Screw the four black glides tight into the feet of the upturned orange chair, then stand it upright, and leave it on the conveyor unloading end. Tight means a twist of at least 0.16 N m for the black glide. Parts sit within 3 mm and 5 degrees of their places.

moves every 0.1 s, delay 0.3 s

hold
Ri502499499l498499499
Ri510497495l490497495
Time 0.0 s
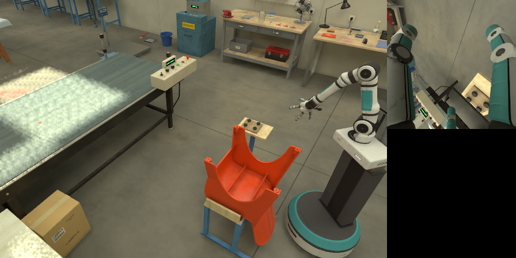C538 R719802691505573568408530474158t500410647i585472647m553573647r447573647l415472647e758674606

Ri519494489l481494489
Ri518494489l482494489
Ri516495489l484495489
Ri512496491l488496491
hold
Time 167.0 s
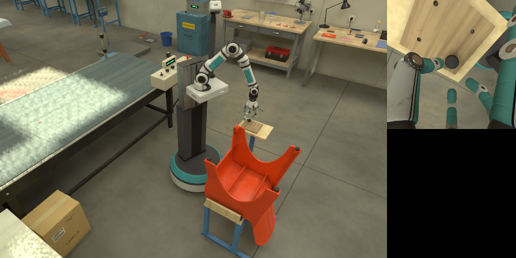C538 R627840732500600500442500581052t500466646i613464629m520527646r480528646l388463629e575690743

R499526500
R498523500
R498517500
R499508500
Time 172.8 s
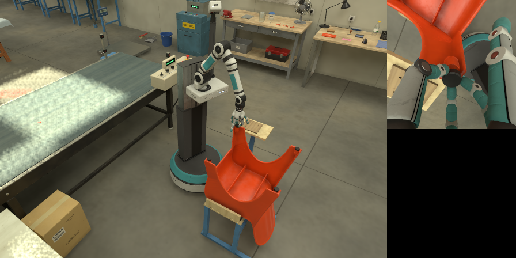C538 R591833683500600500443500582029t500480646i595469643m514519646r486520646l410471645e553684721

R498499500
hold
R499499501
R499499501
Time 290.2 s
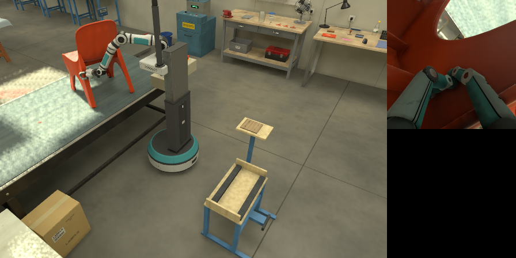C538 R222806856410530530464487407020t500501635i505495646m505526640r491524640l486495636e340707841

R503516499499496500500t500499500i501501500m501501501r500500501
Ri500502499
Ri500502498m502501500r500500499l499500500
Rt500498500i502502498m503503500r499500499l497500501
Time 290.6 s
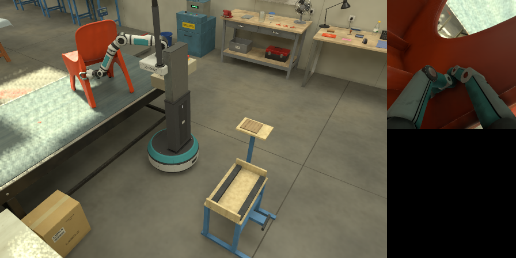C538 R222807856408525529466483408021t500499636i507492647m504527639r489526641l485495636e340710841

Rt500487505i508502499m509506503r493505502l487497505
Rt500473509i517500499m515509505r487511505l476494509
R505508500t500462510i525498498m518511505r483516505l467491509
Rt500473506i532496498m516511504r480518503l464491506
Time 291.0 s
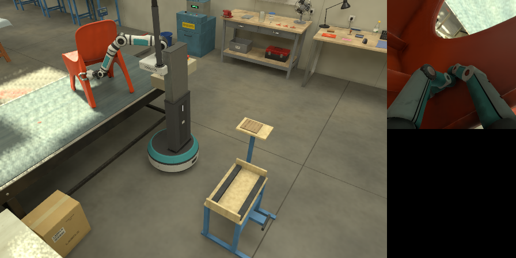C538 R221808855407524528468482407026t500497635i509491646m507529640r488528641l484494636e340711842

Rt500483502i530495498m513511502r483516501l466491501
Rt500490501i517495501m511510501r492508500l488496500
Rt500490501i508496503m509510501r497505500
Rt500489500i505497502m508510500r498505500l501500500
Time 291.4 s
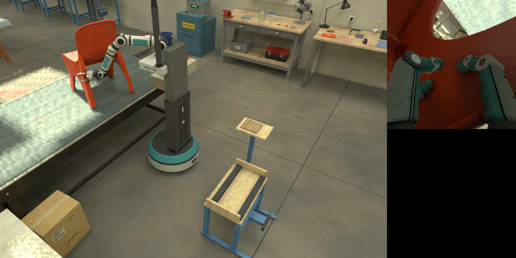C538 R221809855407524527468482407080t500460646i537488644m526541646r467546647l448483647e340711842

Rt500489500i507497501m508510499r495507500l496498500
Rt500489500i509497500m508509499r494508500l492497500
Rt500489500i510497500m507509500r493509500l490497500
Rm504506500r496505500l494498500
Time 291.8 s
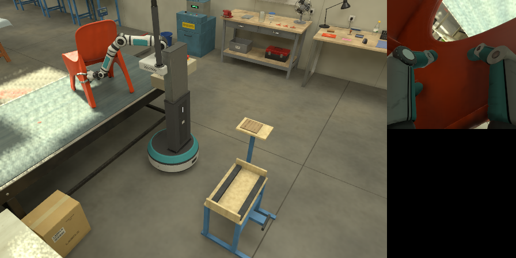C538 R222810855407525527468482407107t500447647i551484646m537553647r461554647l439481646e340711842

Rm501502500r499502500l498499500
Rm500499500r501499500l501500500
Rm499498500r501498500l502501500
Rm499498500r501498500l503501500
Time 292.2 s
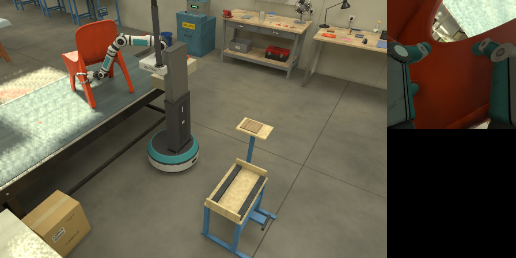C538 R222811855407525527468482407129t500436647i560481646m545562647r454563647l430477646e340711842

Rm498498500r502498500l503501500
Rm498498500r502498500l503501500
Rm498497500r502497500l503501500
Rm498497500r502497500l503501500
Rr502497500l503501500
Rm498498500
Rm498498500r502498500
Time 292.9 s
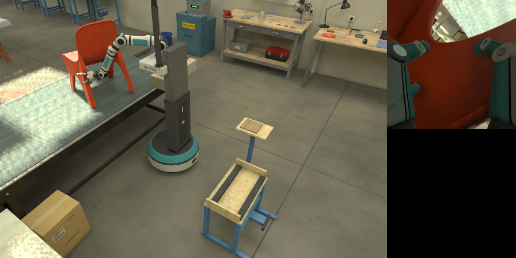C538 R222811855407525527468482407122t500435647i562480646m541557647r458557647l436479646e340711842

Rm498497500r502498500
R502498501m498497500r502497500
R502497502
Rr501498500
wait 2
R510499497
